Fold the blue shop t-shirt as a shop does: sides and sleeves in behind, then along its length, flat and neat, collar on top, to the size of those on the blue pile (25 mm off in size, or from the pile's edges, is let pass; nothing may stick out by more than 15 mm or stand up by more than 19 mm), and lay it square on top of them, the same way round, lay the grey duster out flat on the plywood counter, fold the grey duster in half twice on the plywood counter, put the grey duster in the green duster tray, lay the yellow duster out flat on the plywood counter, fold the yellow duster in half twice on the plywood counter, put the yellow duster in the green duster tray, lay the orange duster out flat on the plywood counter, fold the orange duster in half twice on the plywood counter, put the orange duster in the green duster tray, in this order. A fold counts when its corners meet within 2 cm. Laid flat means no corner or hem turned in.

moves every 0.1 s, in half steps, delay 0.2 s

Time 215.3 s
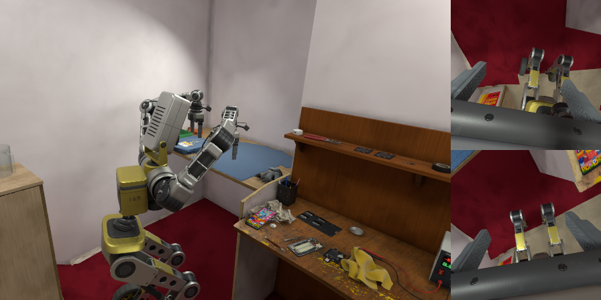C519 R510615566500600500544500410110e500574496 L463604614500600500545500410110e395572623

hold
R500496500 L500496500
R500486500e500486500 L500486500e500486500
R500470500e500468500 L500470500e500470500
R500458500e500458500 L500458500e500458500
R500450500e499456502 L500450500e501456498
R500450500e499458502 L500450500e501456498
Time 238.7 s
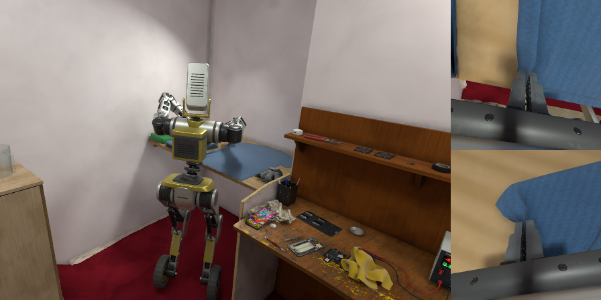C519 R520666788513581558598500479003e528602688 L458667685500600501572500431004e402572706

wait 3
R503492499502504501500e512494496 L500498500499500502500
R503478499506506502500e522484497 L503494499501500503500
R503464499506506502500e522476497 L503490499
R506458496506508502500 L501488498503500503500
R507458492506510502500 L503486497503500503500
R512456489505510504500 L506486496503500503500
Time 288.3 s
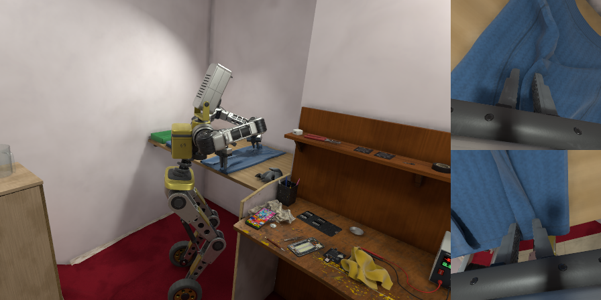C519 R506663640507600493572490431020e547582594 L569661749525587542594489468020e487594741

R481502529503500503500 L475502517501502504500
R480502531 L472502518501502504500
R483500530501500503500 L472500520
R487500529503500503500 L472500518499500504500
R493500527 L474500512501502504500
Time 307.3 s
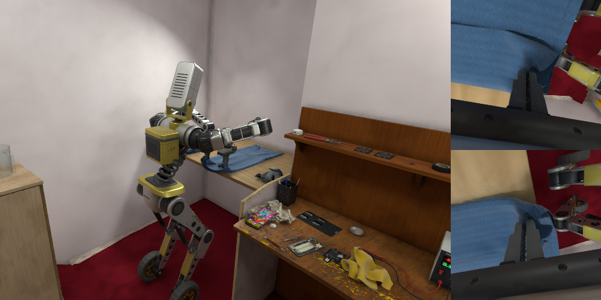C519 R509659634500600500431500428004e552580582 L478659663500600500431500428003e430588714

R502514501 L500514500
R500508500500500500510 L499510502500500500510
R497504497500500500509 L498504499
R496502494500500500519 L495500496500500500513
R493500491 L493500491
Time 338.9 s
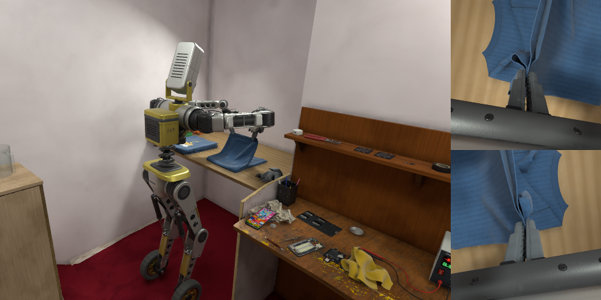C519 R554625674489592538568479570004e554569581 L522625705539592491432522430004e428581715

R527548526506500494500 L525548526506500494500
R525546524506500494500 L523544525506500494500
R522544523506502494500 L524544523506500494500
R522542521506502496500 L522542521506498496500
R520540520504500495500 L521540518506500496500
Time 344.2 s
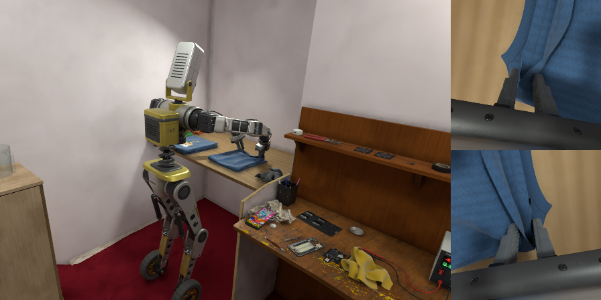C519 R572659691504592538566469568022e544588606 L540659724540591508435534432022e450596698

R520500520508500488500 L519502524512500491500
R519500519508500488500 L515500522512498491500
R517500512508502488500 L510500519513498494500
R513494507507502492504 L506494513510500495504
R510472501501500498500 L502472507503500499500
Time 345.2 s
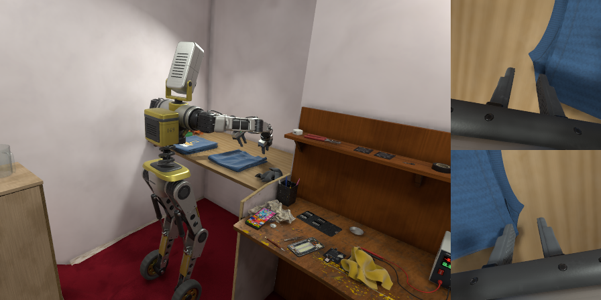C519 R578649694514589543563459565041e545584606 L543649730543588517438543435040e451593699

R484474473492500504500 L468476478
L490494492497500503500
hold
hold
hold
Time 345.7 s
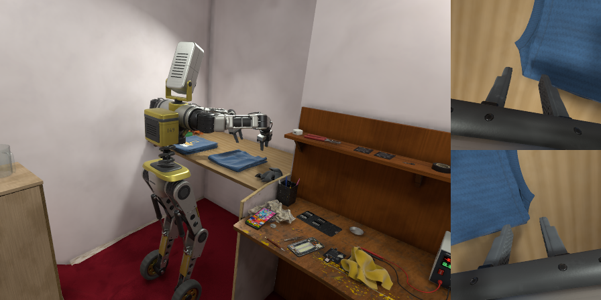C519 R575642687511593536565466568040e549576599 L535642726536593513435534432040e444588706

R476498479497516503500 L480498484501514504500
R453498458493530508500 L459496471502528511500
R446494449490534509500 L449494465502534513500
R448494450490536511500e509472475 L451494466502534513500
R450498450490536511500e507474475 L452498468502534513500
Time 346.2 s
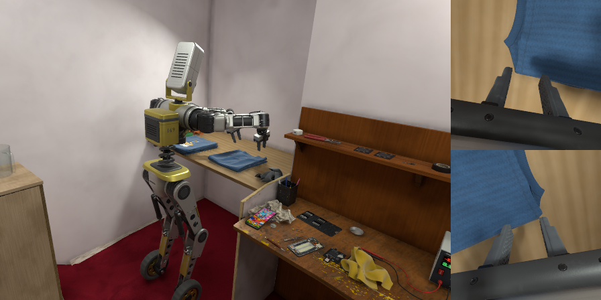C519 R568641682512594532575471559040e551574596 L529642721532594509425531442040e440588709

R451498453490536509500e505478480 L454496469502534513500
R452496455490536509500 L456496468501532515500
R452496455490536511500 L458498470501532515500
R453498458490534511500 L457498472502534513500
R455498461490534511500 L459496471502534513500
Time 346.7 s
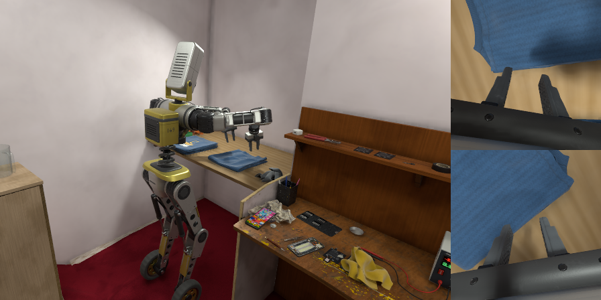C519 R554640669512597519593482532040e552568590 L516640713522598502407521469040e432587713

R456496461490536511500 L461498473502532513500
R460498464490536509500e500488494 L464498475502532513500
R463498468492536510500e499488496 L466498477502534513500
R463498468492534512500 L468498478502534513500
R465500468490534511500 L469498479501532515500
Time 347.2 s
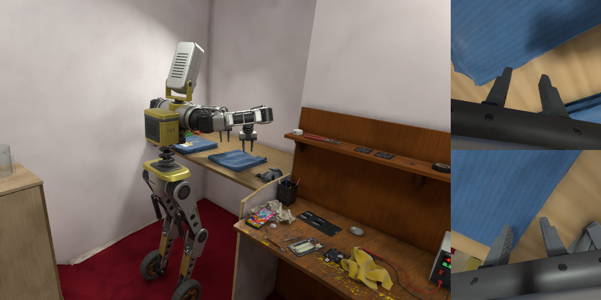C519 R542640659507599507600493500040e553565587 L505640706510599500401510500040e428585715

R468500472490536509500 L471500479502532513500
R468500476494536506500 L473500480502534507500e492492504
R470500477499536504500 L473500482501536503500e487490506
R470500477500536500500 L474500484499536502500
R470500477500536500500 L476500485500536500500
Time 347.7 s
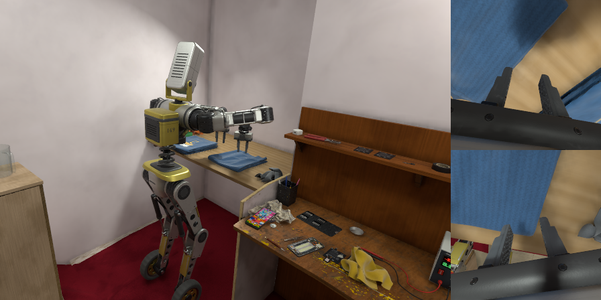C519 R533639651500600500595500467040e553564585 L497640700500600500405500532040e427584716

R472500477500536500500 L476500483500536500500
R473500480500536500500 L476500485500536500500
R473500480500536500500e499490497 L477500486497536501500
R475500481500536500500 L477500486497536501500
R474500482500536500500 L479500486500536500500
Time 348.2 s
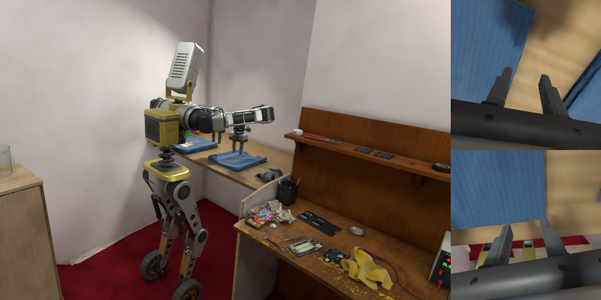C519 R524639645500600500576500435040e554563582 L490640696500600500424500565040e421583718

R476502483499536502500 L481500487500536500500
R477500486499536502500 L481500489500536500500
R479500486500536500500 L482500490500534500500
R479500488500536500500 L484500490500534500500
R481500489500536500500 L486500491500536500500
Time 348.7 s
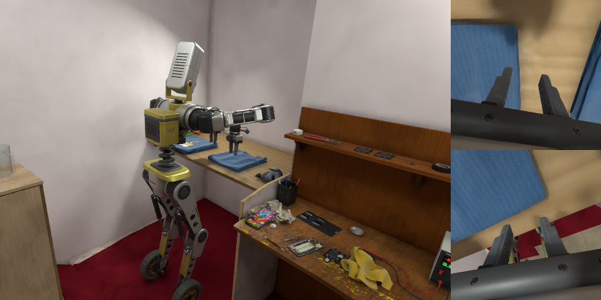C519 R519639641500600500552500415040e554562582 L485639692500600500447500585040e418583718

R482500491500536500500e499492504 L488500492500536500500
R486500493500532500500e499494504 L487500493500534500500
R492500497500520500500e499496502 L492500497500520500500
R498500499
hold
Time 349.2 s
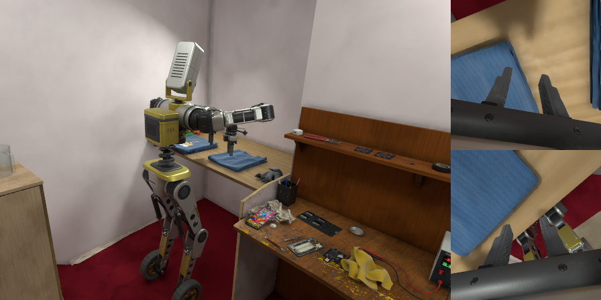C519 R514639638500600500523500403040e553561582 L481640690500600500477500597040e415583719

hold
B499500499
B499500495
B500500490
B501500484
B500500479
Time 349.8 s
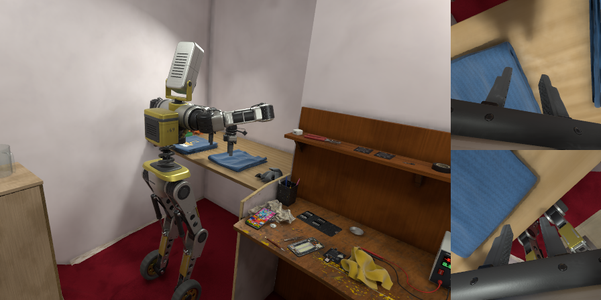C519 R514639638500600500521500402040e553561582 L482640690500600500478500598040e416583719

L501500498499502502500 B500500474
R499500497 B500500469
L502500501500500500500 B500500463
B500500458
B500500454
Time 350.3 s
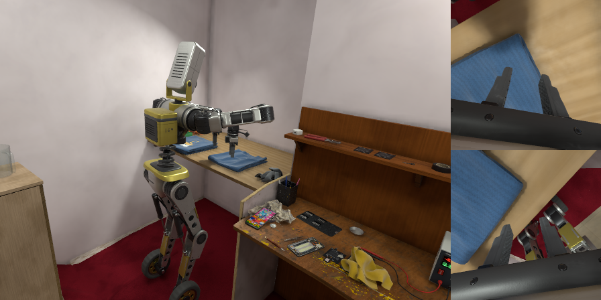C519 R517639630500600500513500401040e551561571 L490639685499600500487500599040e427583720

B500500450
R500500500500502500500 B500500445
B500500441
B500500438
L501500498 B500500434
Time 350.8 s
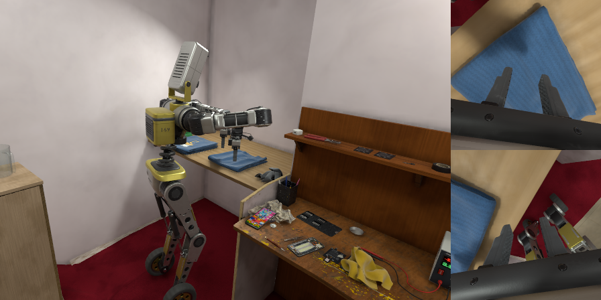C519 R521639615500600500494500400040e544561550 L505640674500600500505500600040e449583719

R501500498 B500500430
B500500427
B500500425
B500500422
B500500420
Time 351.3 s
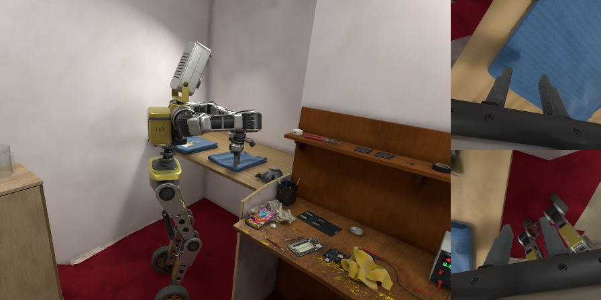C519 R523639591500600500469500405040e528561523 L521640653500600500530500595040e479583711

B500500418
B500500417
B500500415
B500500415
B500500414
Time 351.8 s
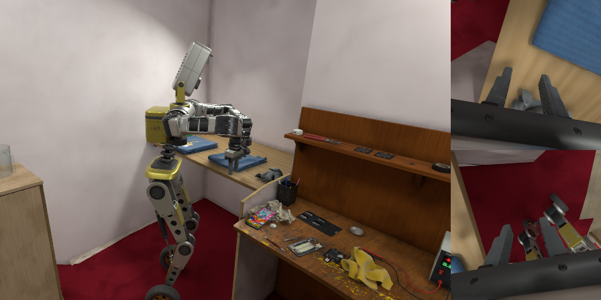C519 R516639564500600500442500419040e501561498 L534640623500600500558500582040e511583692

B500500414
B500500414
B500500415
B500500416
B500500417
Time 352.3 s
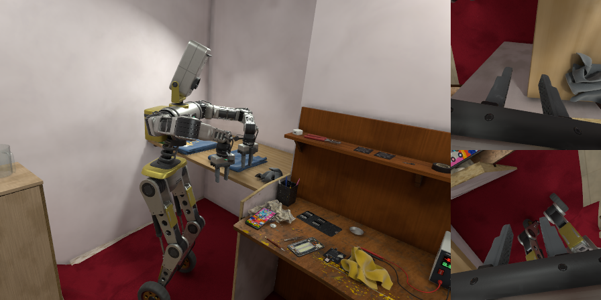C519 R501639539500600500419500442040e465561481 L536640589500600500581500559040e537583661

B500500418
B500500420
B500500423
B500500425
B500500428
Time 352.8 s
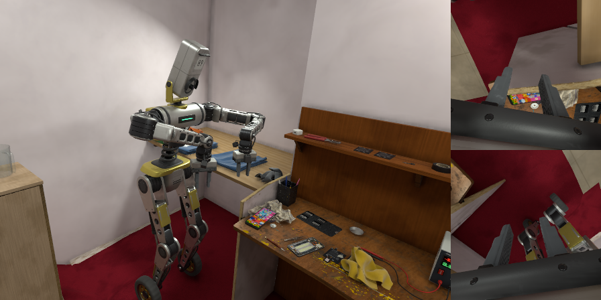C519 R479639521500600500405500470040e427561477 L528640558500600501595500531040e551583626

B500500431
B500500435
B500500438
B500500442
B500500446
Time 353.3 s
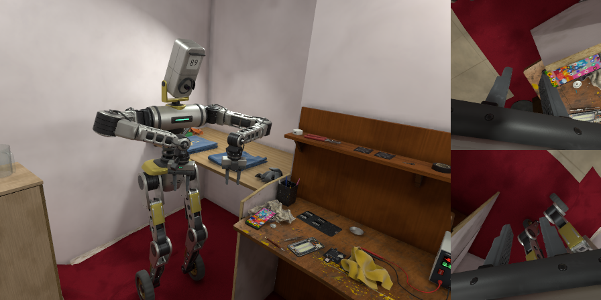C519 R457639511500600500400500497040e395561483 L514640534500600501600500504040e554583593

R502500501 B500500450
B500500455
L502500501 B500500460
B500500465
B500500469
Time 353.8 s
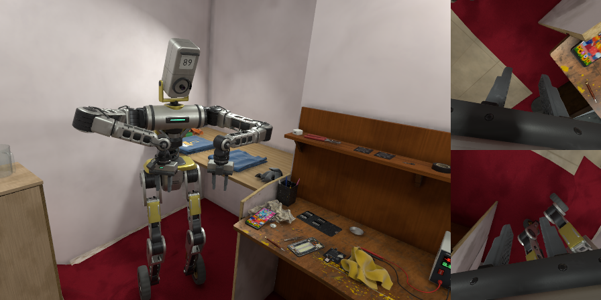C519 R439639508500600500401500517040e373561492 L499640519500600500599500484040e551583569

B500500474
B500500480
B500500486
R502500501500498500500 L501500503 B500500491
hold
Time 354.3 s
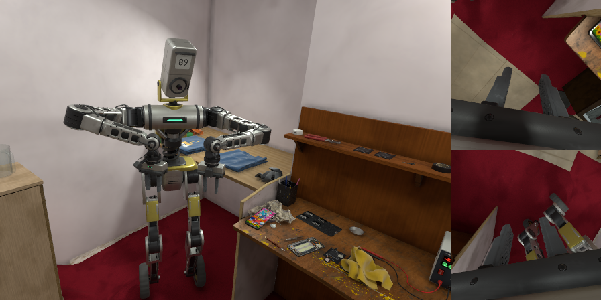C519 R429639508500600500404500527040e361561500 L491640512500600500596500474040e547583557

B493500499
B479500500
B463500500
B451500500
B444500500
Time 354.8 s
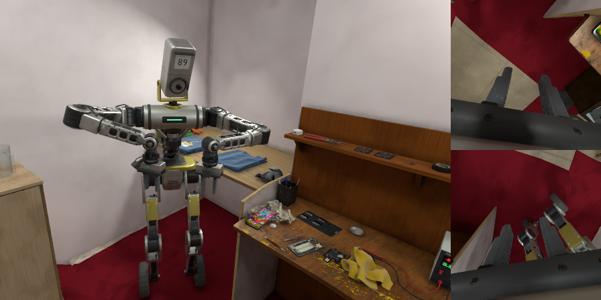C519 R426640513500600500404500528040e358561509 L488640516500600501596500472040e544583563

B444500500
B450500499
B460500499
B474500500
B489500501
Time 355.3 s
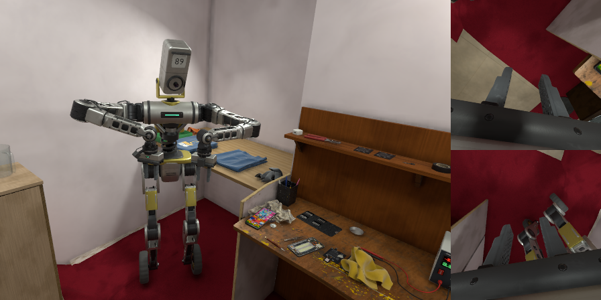C519 R419639539500600500404500528040e351561531 L480639542500600500596500472040e537583586

B499500504
L501502496 B502500511
B500500520
B498500528
B497500536
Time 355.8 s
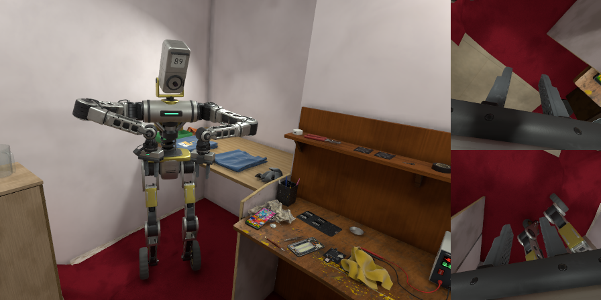C519 R418640545500600500404500527040e350561537 L479640549500600500596500473040e536583594

L502500501 B497500544
R503500499 B497500551
B496500557
B496500562
B496500567
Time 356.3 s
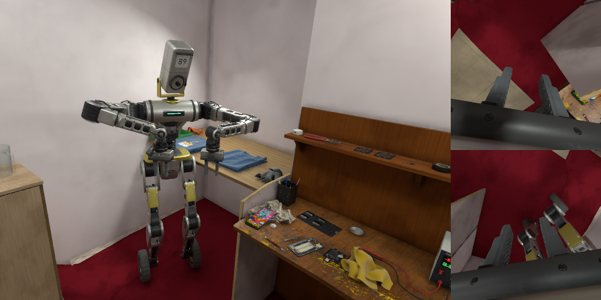C519 R431639547500600500401500512040e365561529 L491640560500600500599500488040e541583612

B496499572
B496499576
B495500579
B495500581
L501500503 B495500582
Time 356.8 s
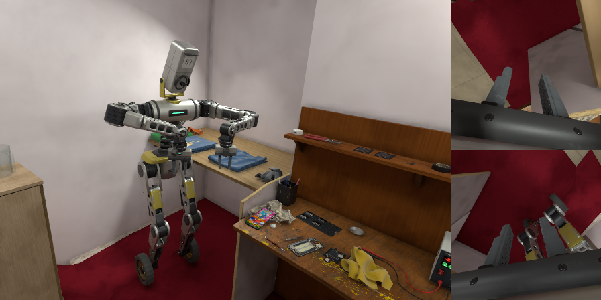C519 R453639554500600500401500486040e394561520 L507639582500600500599500514040e542583646

B496499583
R500500500 B496499582
B495500581
B495500579
B496500576
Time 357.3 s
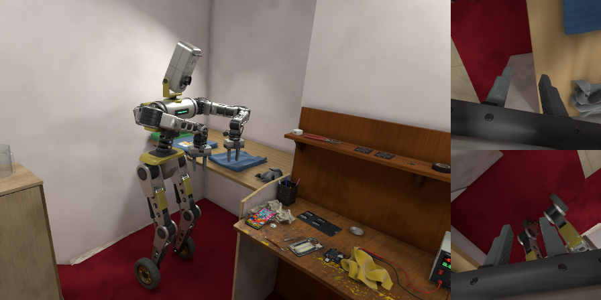C519 R475639570500600500410500456040e430561519 L519640614500600500590500544040e531583685

B496500572
B496500567
B496500562
B497500556
L501500498 B497499549
